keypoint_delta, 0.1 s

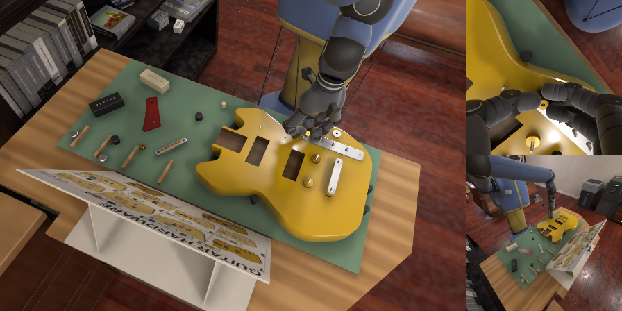R 242 653 484, 0 100 -1, 93 0 36, 3, tips 0 -16 158, 15 6 157, -15 13 160. Base. Camera 716, 6 85 52, 100 -8 0

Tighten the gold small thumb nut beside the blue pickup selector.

R501500501503500503496500498t500507497i500500500m500494497 B500500500
